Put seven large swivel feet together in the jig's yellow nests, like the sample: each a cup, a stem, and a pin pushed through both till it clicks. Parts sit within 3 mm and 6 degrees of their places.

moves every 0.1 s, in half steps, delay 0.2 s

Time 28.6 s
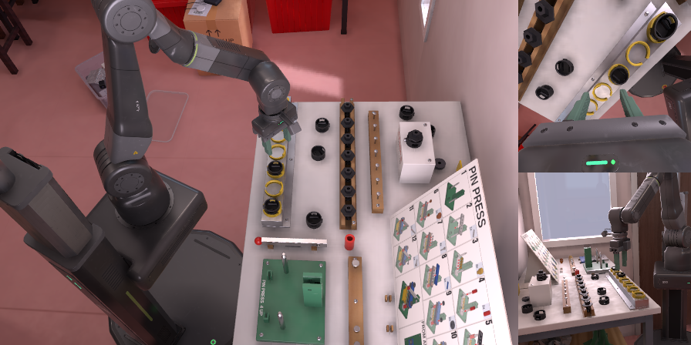C556 R486766459501600500423501436056e425639451

B556523499
B551521499
B544519499
B537516500
B529512500
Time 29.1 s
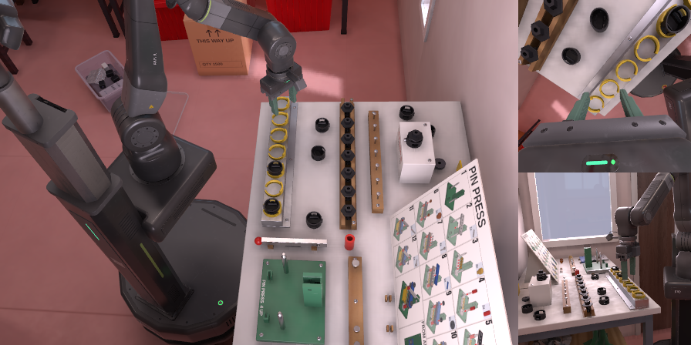C556 R491766493500600500423500437056e429639482

B520508500
B510504500
hold
hold
hold
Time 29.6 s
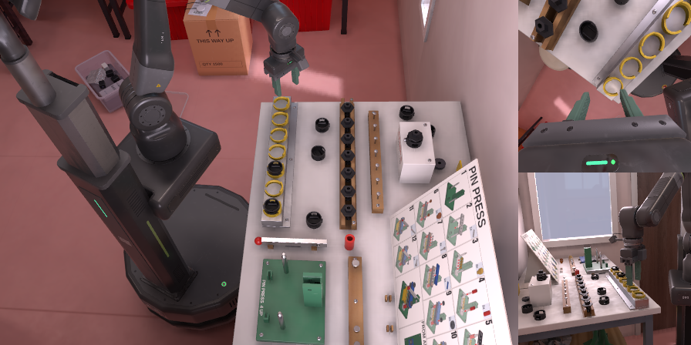C556 R492766503501600500423500437056e430639492

hold
hold
hold
R520498495500498500500
R548498492500494500500
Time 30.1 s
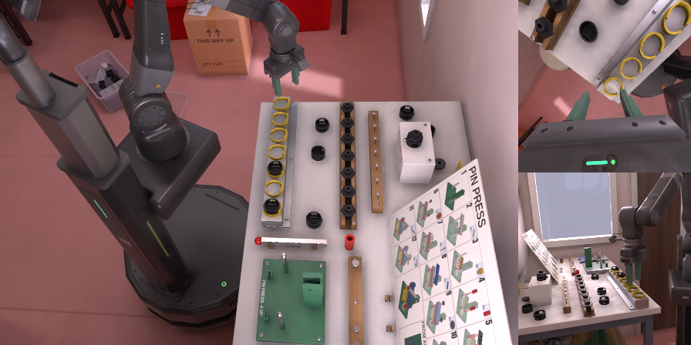C556 R492766503501600500423501437056e431639492

R584502487500490500500
R609506482500488500500
R625510480500486500500
R629512478500484500500
R631512477498484498500
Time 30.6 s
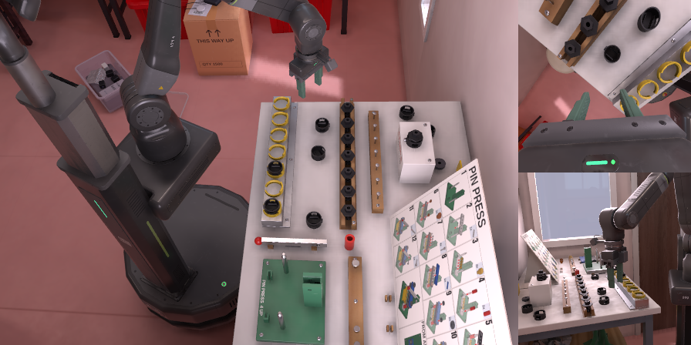C556 R520768499500600501430500429056e448647493

R631510479500484498500
R631510479500484498500
R631510477500486498500
R629512478500486498500
R625514478500484498500
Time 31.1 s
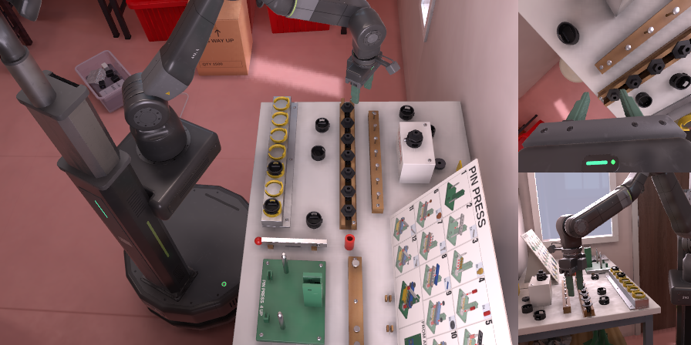C556 R556771493500600500441500419056e473665493

R607524482500486498500
R584532487500490498500
R548532492
R518528497500498498500
R502514500
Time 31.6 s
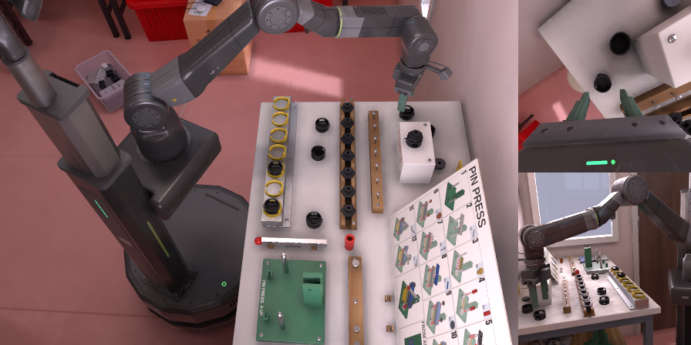C556 R578779490500600500449500414056e491688492

R498504500
hold
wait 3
R496496498
hold
hold
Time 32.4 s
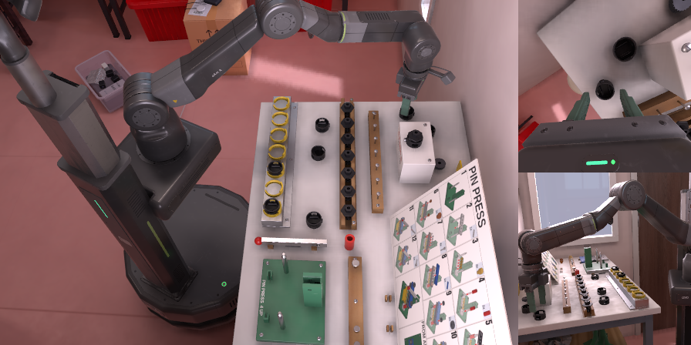C556 R578780490500600500449500414056e491689492

hold
R496522502
R494540502
R494534502
R496510500500500500460
R496500498500500500460
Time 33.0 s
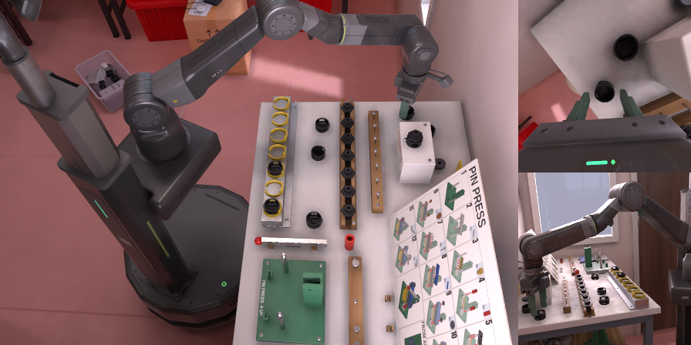C556 R578786490500600500449500414056e492691492

R498498498500500500460
hold
R498498500
hold
hold
R498498500500500500461
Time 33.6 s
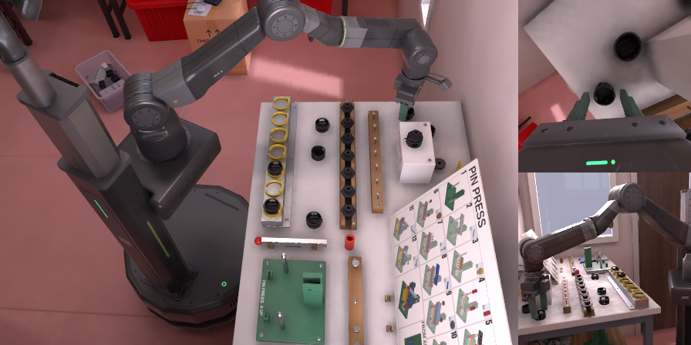C556 R578787490500600500449500414050e492691492

R498494500
R496478500500498500500
R490458500500494500500
R474450501500478500500
R460450503500460500500
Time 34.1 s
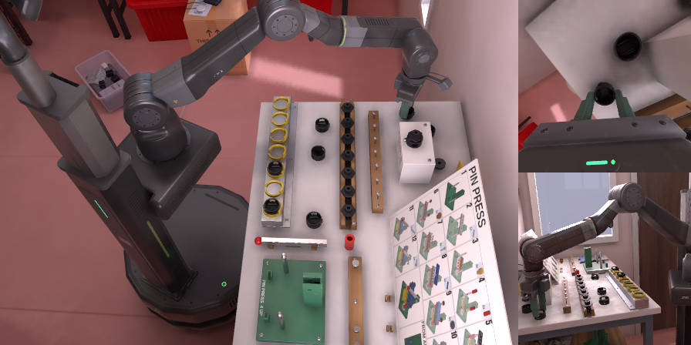C556 R578784490500600500450500413039e491689492

R446458508500444500500
R434468508500436500500
R430474508500432500500
R430476508500430500500
R430478508500428502500
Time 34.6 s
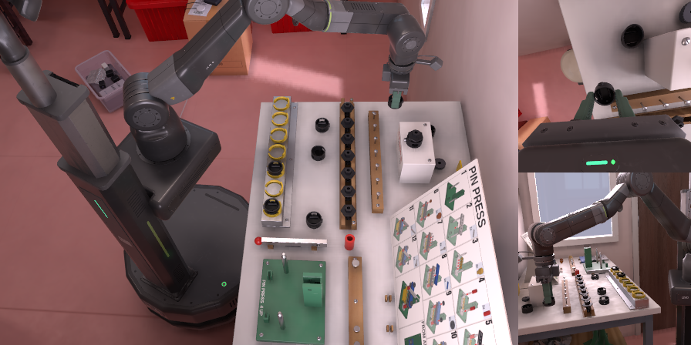C556 R565773491500600500493500400039e480672493

R428478508500428502500
R428478508500430500500
R430480510500430500500
R430484508500428500500
R430486508500428500500
